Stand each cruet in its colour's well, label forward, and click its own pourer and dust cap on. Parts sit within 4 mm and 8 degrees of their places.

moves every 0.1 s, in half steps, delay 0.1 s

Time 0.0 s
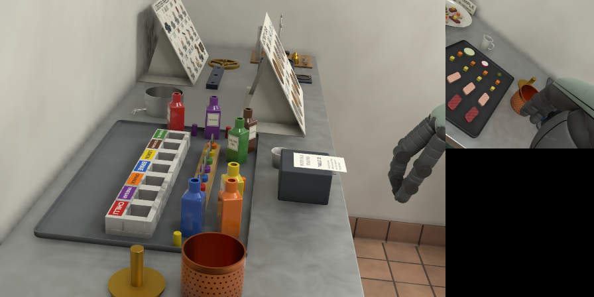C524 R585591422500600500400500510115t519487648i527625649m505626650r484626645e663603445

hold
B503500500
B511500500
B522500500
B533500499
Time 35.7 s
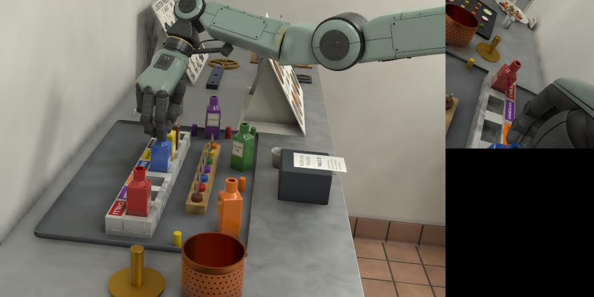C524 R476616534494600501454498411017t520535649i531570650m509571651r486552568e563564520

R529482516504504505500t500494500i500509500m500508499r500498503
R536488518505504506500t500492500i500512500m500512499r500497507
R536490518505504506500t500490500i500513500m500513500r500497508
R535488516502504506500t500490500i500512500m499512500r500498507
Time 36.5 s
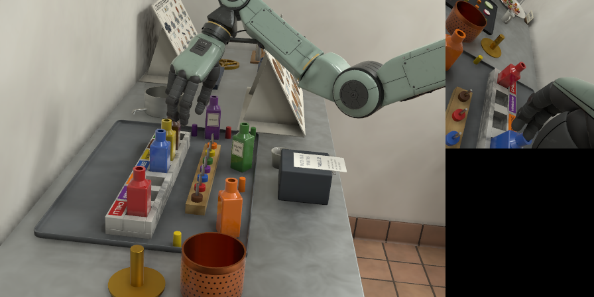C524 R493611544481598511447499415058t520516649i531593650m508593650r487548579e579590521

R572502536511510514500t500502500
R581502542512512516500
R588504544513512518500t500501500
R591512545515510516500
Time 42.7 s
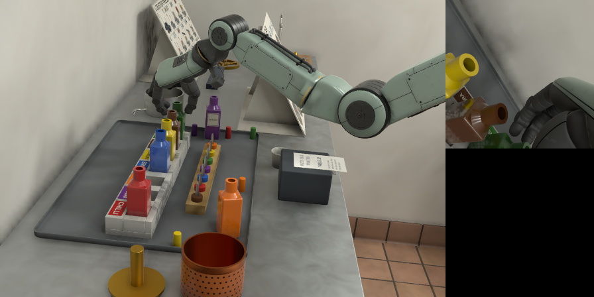C524 R480618582503590544400500507040t519525649i531584650m508585650r486552567e578592516

R552430556484468499500t500497500i500505500r500499506
R574476582479460498500r500499506
R580510590479462498500r500499506
R576526585483466498500r500498505
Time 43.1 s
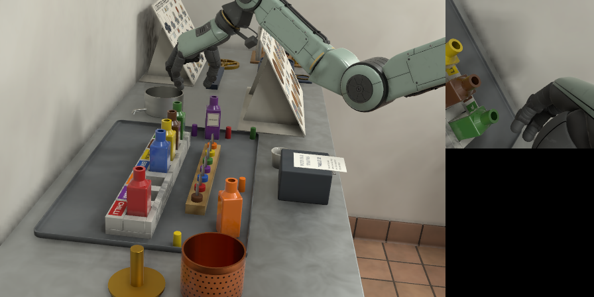C524 R494610597494595532402500480048t519523649i531589650m508589650r487550575e584583533

R559532563488474497500r500498505
R536524538492486499500
R518516517496494498500
R508506507
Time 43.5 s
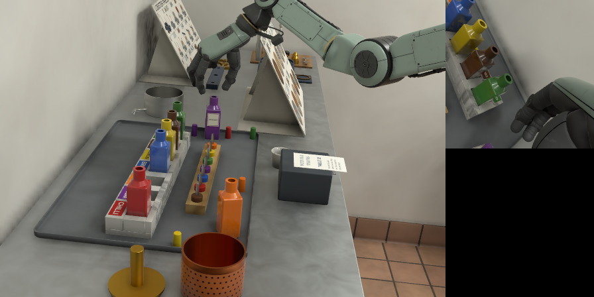C524 R503615607491597524406500467048t519522649i531589650m508589650r487548579e588576542

hold
hold
R499516498t500501500i500498500m500499500
R499530498500502500500t500504500i500494500m500496500
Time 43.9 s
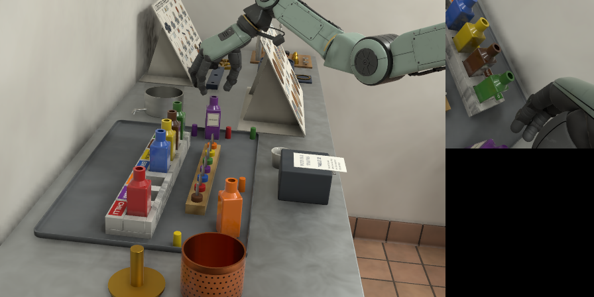C524 R503617607492597524406500467048t519523649i531589650m508589650r487548580e589576542

R499534498t500505500i500493500m500495500
R500530500t500505500i500493500m500495500
R500522500t500504500i500493500m500495500
R500512500t500504500i500493500m500495500
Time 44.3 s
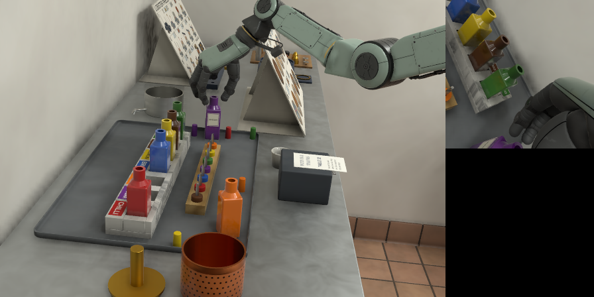C524 R503624607492597524405500468035t519528649i531580650m508583650r487548580e589578541

R500504500t500504500i500493499m500495500
Rt500504500i500493499m500495500
Rt500505500i500494500m500495500
Rt500505500m500495500
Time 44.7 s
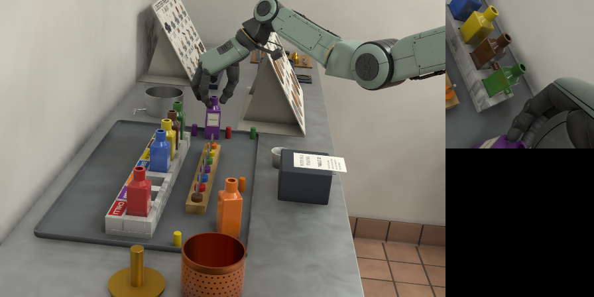C524 R503624607492597524405500468023t519533649i531572650m508577650r487548580e589578541

Rt500505500i500495500m500495500
Rt500505500m500495500
Rt501500500i499499500m500495500
Rm500495500
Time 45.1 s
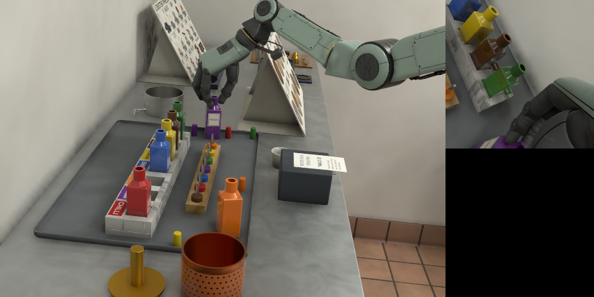C524 R503624607492597524405500468016t519535649i531570651m508571650r487548580e589578541

Rm500498500
Rt500510498i499495498m500499499r500500499
Rt500515497i499492498m500497498r500500496
Rt500515496
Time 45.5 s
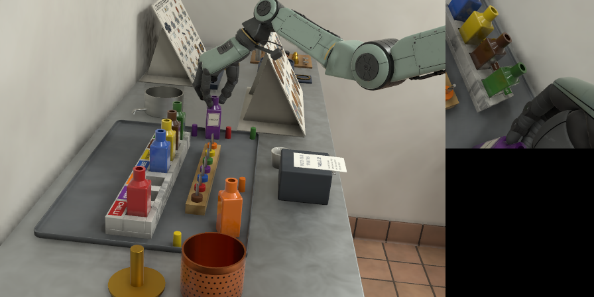C524 R503624607492597524405500468014t519537649i531569650m508570650r487548578e589578541

Ri499492498m500495498r500500496
Rr500500497
R500494500r500500497
R500474500500504500500r500501497
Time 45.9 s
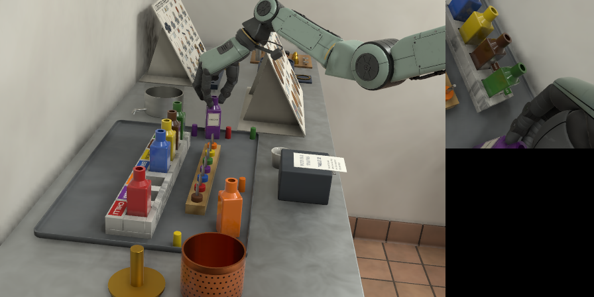C524 R503624607492597524405500468013t519537649i531569651m508570650r487548574e589578541

R500454497500510500500r500501497
R501442482500514500500m499494497r500501497
R500438467500520500500i498492497r500501497
R500438460502522499500t502516496i498491497m499493497r500501497
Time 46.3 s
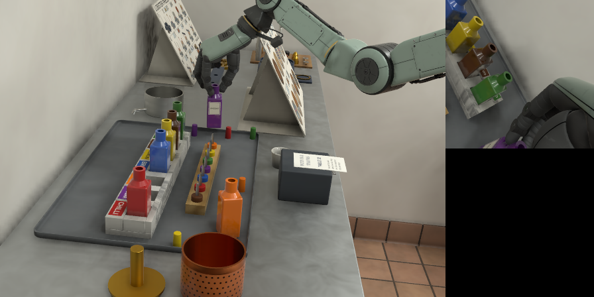C524 R503612603494597525402500478013t519537649i531569651m508570650r487550570e589582538

R501448447502524499500t502517495i498490496m500492496r500501498
R500462433499528498500r500502499
R499470421499530498500
R495474406500536500500
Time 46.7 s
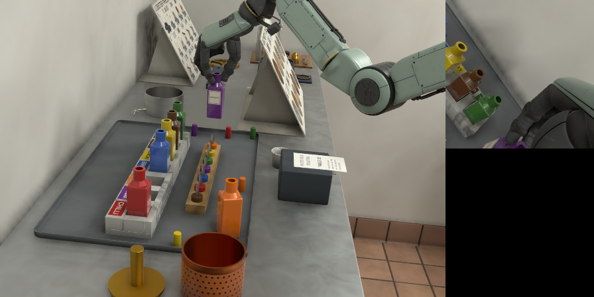C524 R504603589500597526400500499013t519537649i531568650m508570649r487552568e587590529

R491480387499546498500
R481484374499552498500
R474486372500556497500
R468488374500558497500
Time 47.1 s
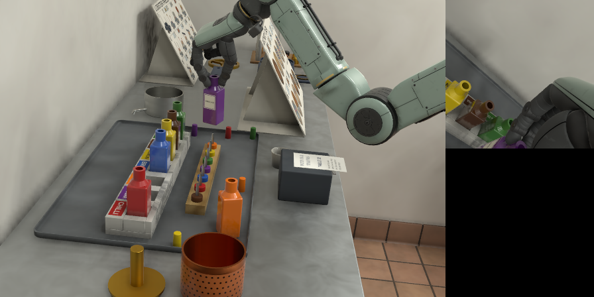C524 R501599563509597524407500537013t519537649i531568650m508570649r487552568e581598510

R462488376500558497500
R456488378500558497500
R452486381500558500500
R445490386500554500500
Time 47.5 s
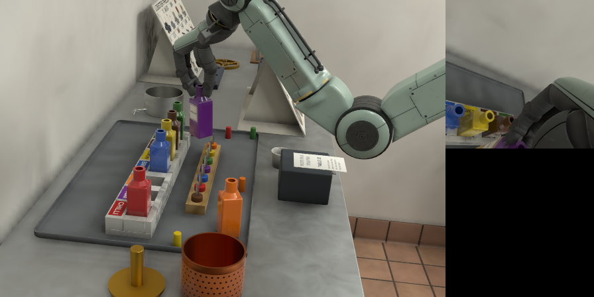C524 R492596537518597517432500573013t519537649i531568650m508570649r487552568e570594491

R443492393500548497500
R446498408500542497500
R452506426500534500500
R456512438500528500500
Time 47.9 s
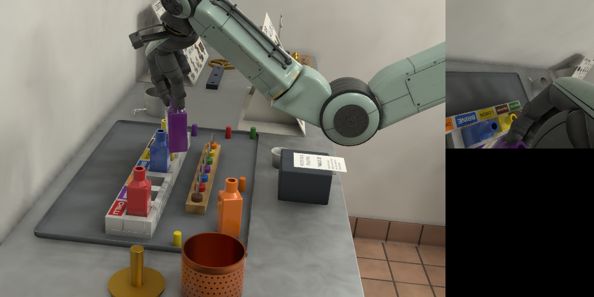C524 R480597516524596510460500591013t519537649i531568650m508570649r487552568e558581478

R461518444500524500500
R467532455500522503500
R472546466500520503500
R478550474500518500500
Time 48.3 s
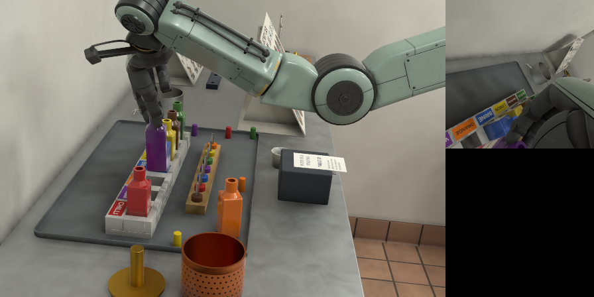C524 R473604505526596506477500597013t519537649i531568650m508570649r487552568e552570473

R488546484500514500500
R496540495498510501500
R500524500
hold
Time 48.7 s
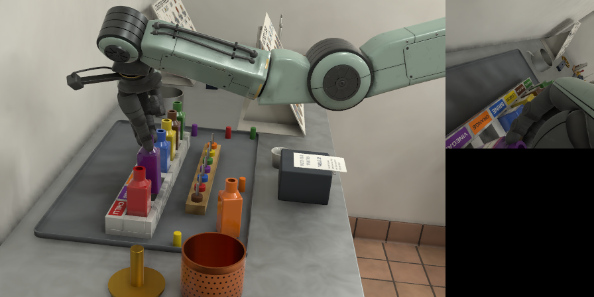C524 R471612503526596504485500599013t519537649i531568650m508570649r487552568e551565472

hold
hold
R497502502502504503500
R495504504503508508500
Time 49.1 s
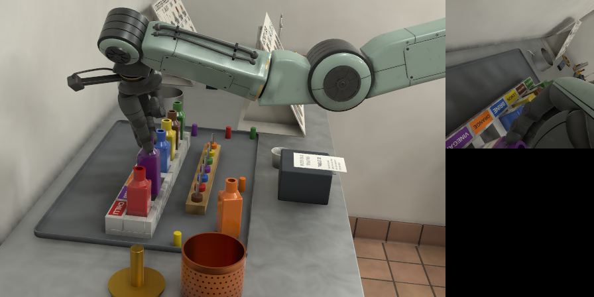C524 R471613503525597504486500599013t519537649i531568650m508570649r487552568e551565472

R497508502
R500516500
R502524499
R503530498
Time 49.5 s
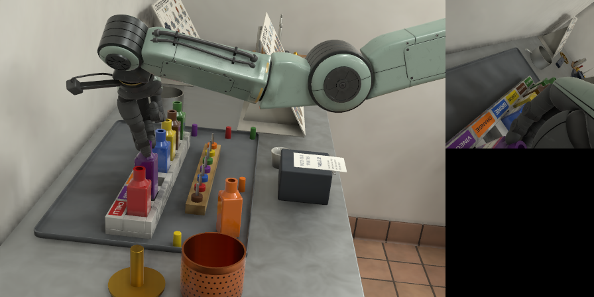C524 R470616504523597504488499599013t519537649i531568650m508570649r487552568e551567472

R504528499
R503522500
R502512499
hold
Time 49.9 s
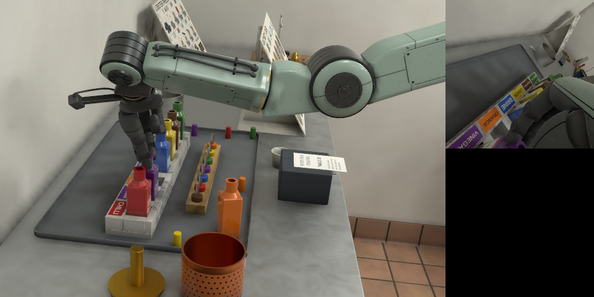C524 R471621504523597504488499599013t519537649i531568650m508570649r487552568e552568472

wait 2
Rt502513497i498493498m500495498
R501498502t501504499i499498499m500498499
Rt500499500i500501500m500501500
R500496500
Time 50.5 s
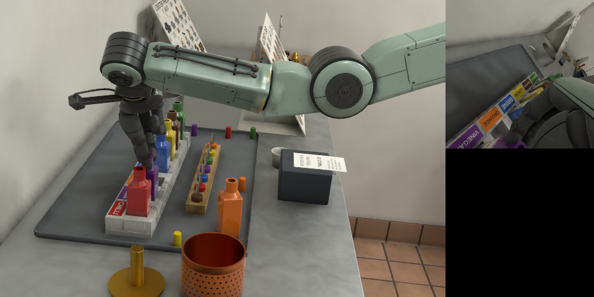C524 R471621503523597504488499599014t519536649i531569650m508570650r487552568e552569471

R500480500i500501500m500501500
R502464499500500503500t500499500m500501500
R508466497499498508500t500497500i500503500m500503500
R518478494498498511500t500494500i500508500m500508500r500498503
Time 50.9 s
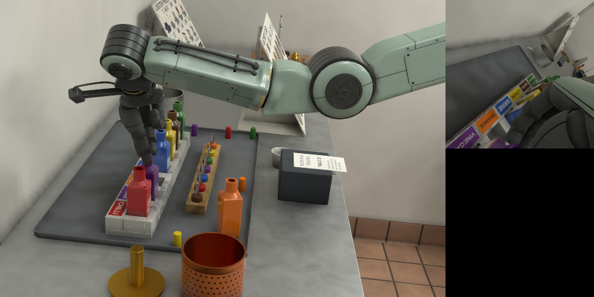C524 R471616503521598504488499599017t519535649i531571650m508572650r487552568e553572471

R522486493498498514500t500492500i500512500m500510500r500499506
R522486493498498514500t501491500i500513500m500512500r500499506
R522488493497498512500t501490500i500512500m500511500r500499507
R522486493497498512500t501489500i500512500m500512500r500498505
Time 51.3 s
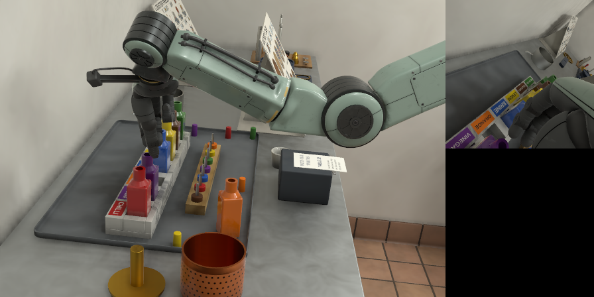C524 R475612502510599503486499599039t519526649i531584650m508584650r487551574e560585471

R521486494498498514500t500492500r500498505
R522488493498498514500t500496500m500505500
R532494489496498518500t500500499
R539498486495496524500t500501500
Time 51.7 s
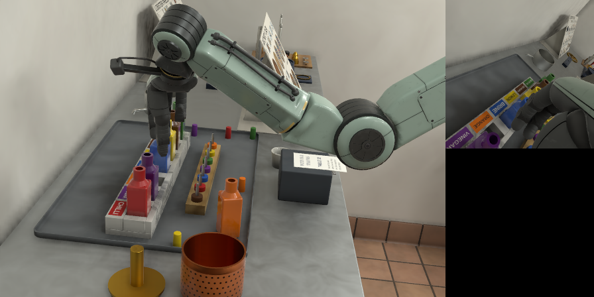C524 R480609500498600501484499599057t519517649i531594650m508594650r487548579e568595471

R544500485495496526500
R545500487495496526500
R548502484493496528500
R556504481494494529500
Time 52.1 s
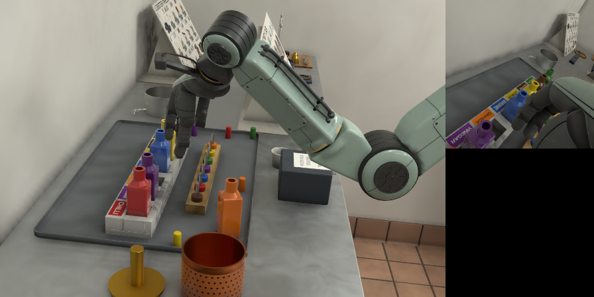C524 R489609497477597496481499598057t519518649i531594650m508594650r487548580e582609471

R566506478493494530500
R572508476492496529500
R577514473494498519500
R577522470
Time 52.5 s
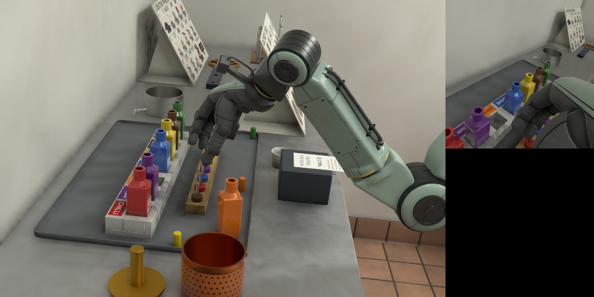C524 R503610491456589490478500597057t519518649i531594650m508594650r487548580e603622470

R556528478
R527530490
R508520497
R502508499
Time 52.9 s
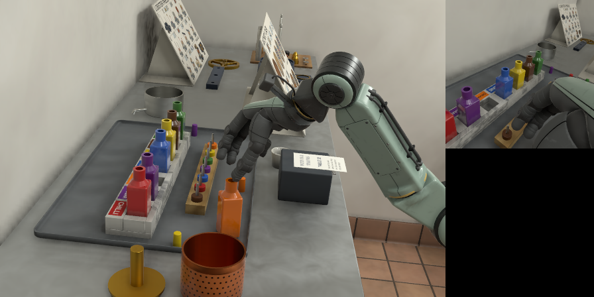C524 R513615487455589490477500597057t519518649i531594650m508594650r487548580e612626469

hold
hold
R499526498t500501500i499497500m500499500
R498554501t500505500i499494500m500495500
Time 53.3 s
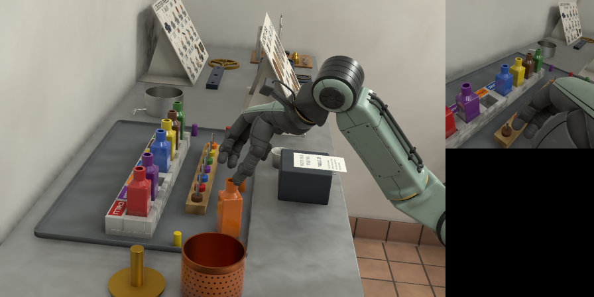C524 R513617487455589490477500597057t519518649i531594650m508594650r487548580e614626469

R500562500
R501556502t500505500i500493500m500495500
R500540500t500504500i500493500m500495500
R500522500t500504500i500493500m500495500
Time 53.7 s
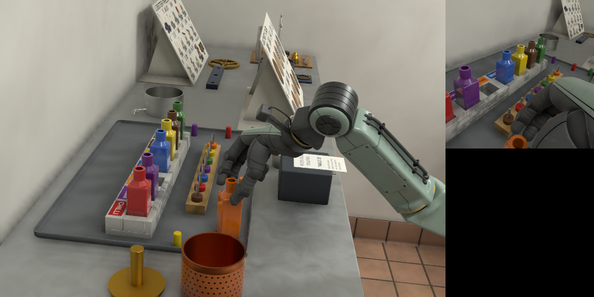C524 R513630487456589490477500597045t520523649i530586650m508588650r487548580e621628470

R502510499t500504500i500493499m500495500
Rt500505500i500493500m500495500
Rt500500499i500498500m500495500
Rm500495500
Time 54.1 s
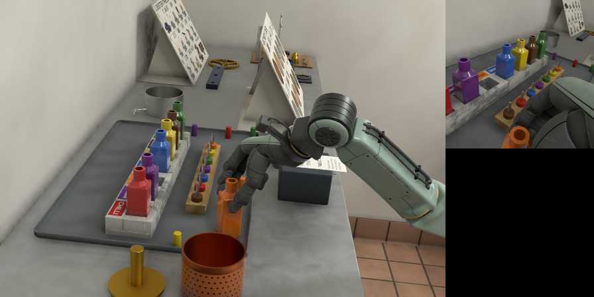C524 R514631487456589490477500597036t519526649i531580651m508582650r487548580e622629470

Rt500506499i500495498m500499499
Rt501515498i499492498m500497499r500500497
Rt502522496i499490497m500495497r500500496
Rt502522495i499489497m499492497
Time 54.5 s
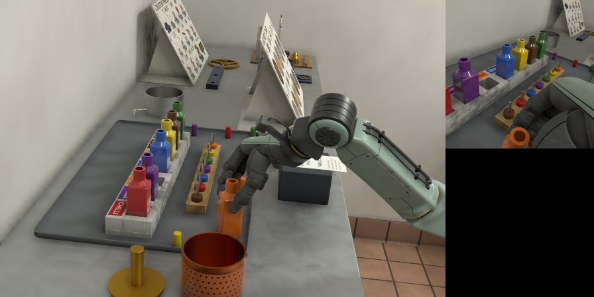C524 R513632487456589490477500597035t519527649i531579650m508581650r487548578e622629470

R498498501500498500500i499488497r500500496
R498488501500490500500
R494478502500480500500i498488497r500500497
R488478504500460500500r500501497
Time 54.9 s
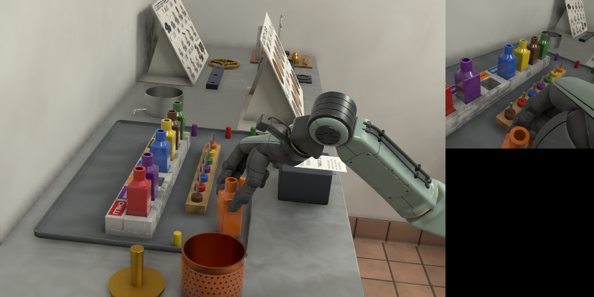C524 R513630487456589487472500596034t519527649i531579650m508581649r487548573e622629471

R481484504500442500500
R476490505500432500500r500501497
R475494504500430500500
R477496502498432501500t503520495r500501497
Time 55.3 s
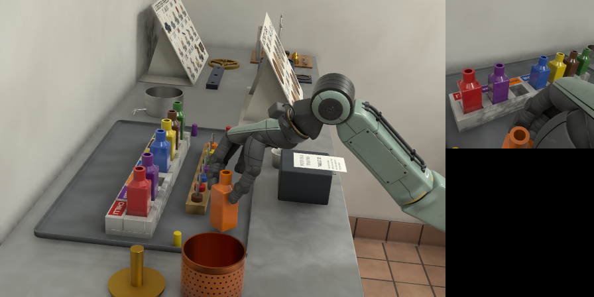C524 R509627487467590470433500575034t519527648i531579650m508581649r487549570e619628476

R477494502498432501500
R477494502498430501500
R475496504498428501500r500502499
R474498502498426501500
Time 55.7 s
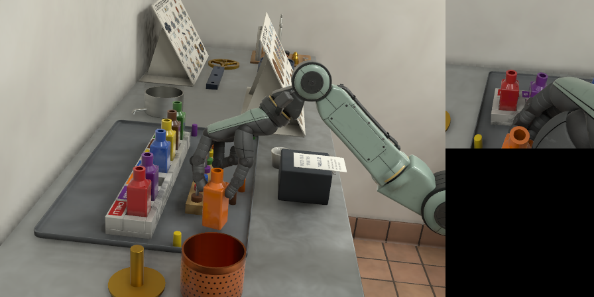C524 R505626487487589457405501530034t519527648i531579650m508581649r487550568e609623485

R474498499498426501500
R476500498500430500500
R476502498500436500500
R478504497498440501500
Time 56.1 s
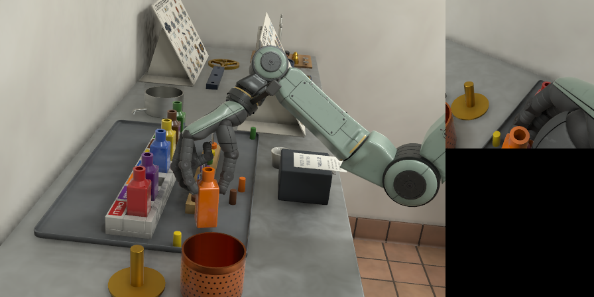C524 R500627486511589456403501476034t519528648i531579650m508581649r487552567e592613494

R480508497498442501500
R486512498500450500500
R492514499500466500500
R496514498501480502500
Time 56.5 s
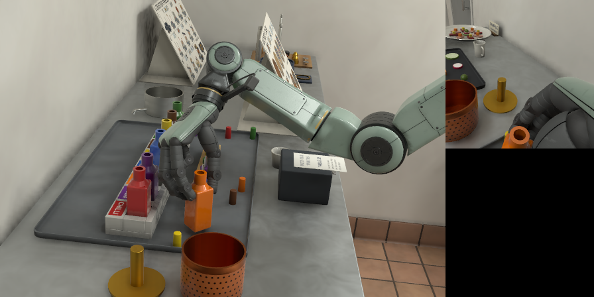C524 R497629486528589464421500439034t519528648i531579650m508581649r487552567e579601499

R502510499
R503506500
R501504502
hold
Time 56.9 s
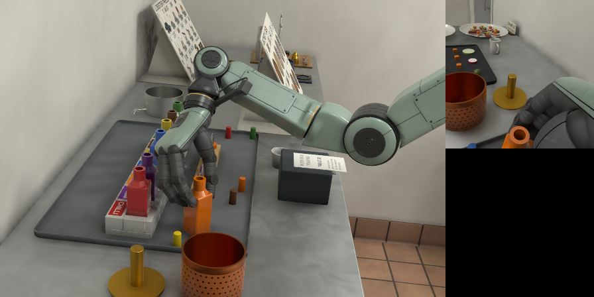C524 R497631486530589466424500434034t519528648i531579650m508581649r487552567e578601499

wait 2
Rt502512498i499492498m500495498
R500498500t500502500i500499500m500499500
Rt500499500i500501500m500501500
R500494500
R500478500t500500499i500501500m500501500
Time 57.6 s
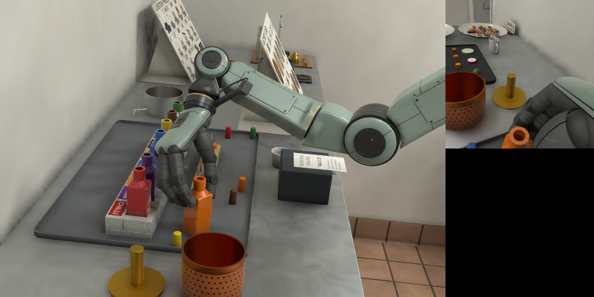C524 R497631486529589466424500435037t519525649i531581651m508582650r487552567e578601499

R500460500500502500500t500500499i500501500m500501500
R502454499504516502500t500497500i500504500m500504500
R503458500508534504500t500493500i500510499m500508500r500498505
R506470498510544507500t500491500i500513499m500510500r500498506
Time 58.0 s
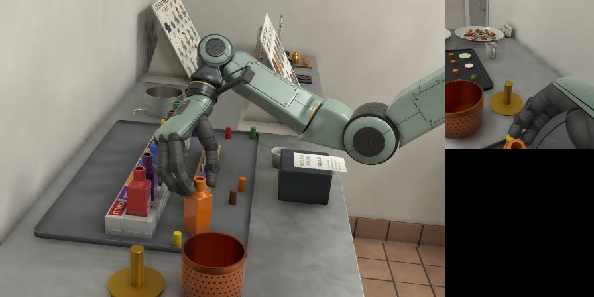C524 R497623486525590465419500442041t519524648i531583651m508585650r487552567e581604498

R506482498513550508500t501494500m500508500r500499506
R505490496516554505500t501498500i500504500r500499507
R505490496518560504500r500499506
R504490495520566503500r500498505
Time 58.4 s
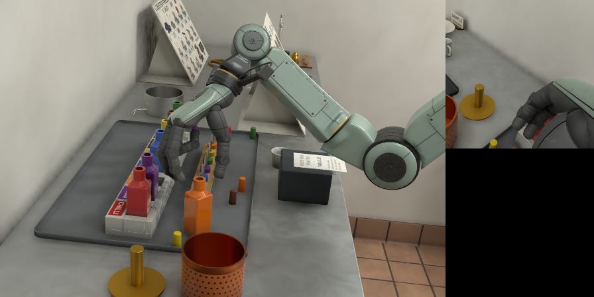C524 R497619486507595469402500478058t519517648i531594650m508594650r487550576e591614490

R504492495520564500500
R502492496520562497500
R499492496518560494500
R499492496518560491500
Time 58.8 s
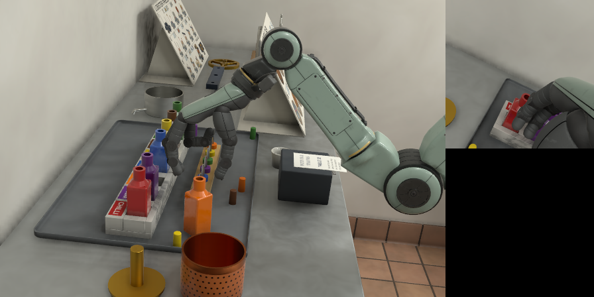C524 R497617486495598483404500528057t520518648i531594650m508594650r487548579e595617480

R499492496518560491500
R498490497517560490500
R498494497514550489500
R499504498510532490500
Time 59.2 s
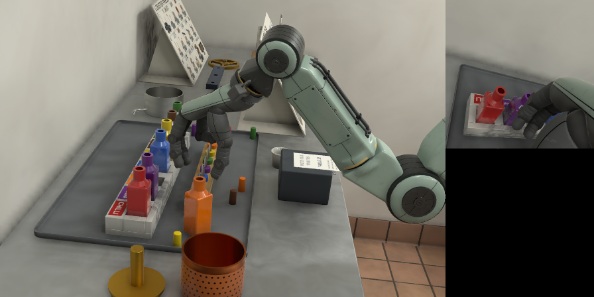C524 R497615486496600497426500567057t520518648i531594650m508594650r487548579e589614471

R499508498505518494500
R500504500
hold
R500500500
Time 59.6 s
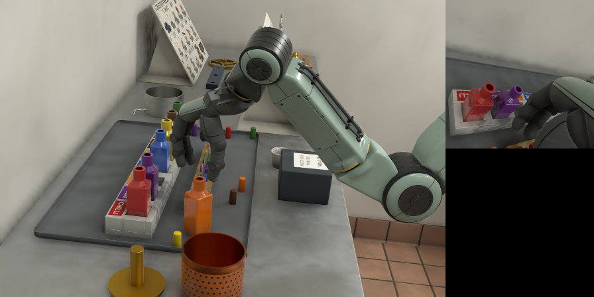C524 R497616486500600500435500576057t520518648i531594650m508594650r487548579e587613469

hold
R498516501500498500500t500503500i500496500m500497500
R500540503500494500500t500505500i500495500m500495500
R502556503i500495500
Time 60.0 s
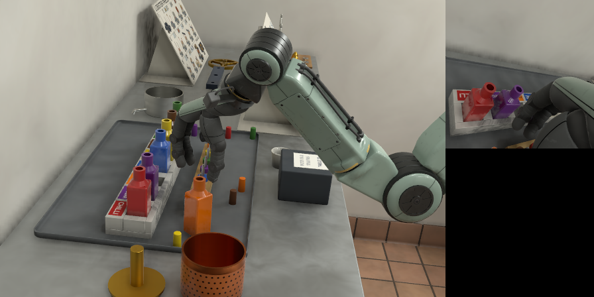C524 R497618486500600500434500575055t520519648i531592650m508593650r487548579e590614470

R503560500500498500500t500504500i500495500m500495500
R500550500t500503500i500495500m500495500
R500532500t500503500i500495500m500495500
R500516500500500500500t500503500i500495500m500495500
